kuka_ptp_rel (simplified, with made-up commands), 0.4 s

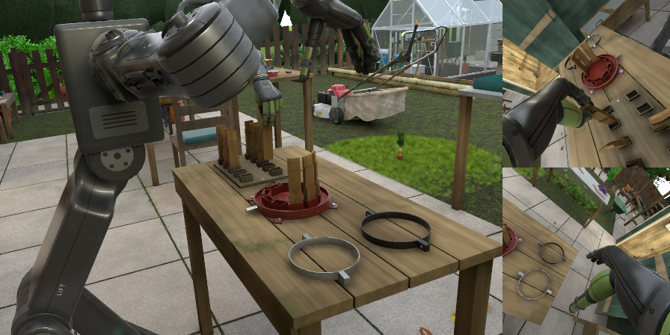R joints 114 84 -79 127 -92 89 -137, 377 -331 1187, 0 0 -100, 100 0 0, 96, tips 15 -12 123, 21 106 124, 4 106 125, -13 107 122, -28 104 102. L joints 67 49 -62 59 111 -87 -85, 526 319 951, -1 -4 -100, 2 100 -4, 3, tips 15 -38 124, 23 -55 126, 7 -57 125, -9 -40 61, -21 -40 55. Torso joints 467. Base. Camera -54 -1004 1286, 34 88 -32, 92 -38 -8

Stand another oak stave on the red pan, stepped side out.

R: PTP_REL {A1 0.04, A2 -0.06, A3 0.04, A4 -0.02, A5 0.03, A6 0.07, A7 0.02}
L: PTP_REL {A1 -0.41, A2 -5.10, A3 -1.34, A4 10.32, A5 -1.93, A6 1.68, A7 5.98}
L: GRIP(0.0)
L: SET_ring({ring_x -0.4, ring_y -0.4, ring_z -3.0})
L: SET_little({little_x -0.5, little_y -0.4, little_z -2.2})
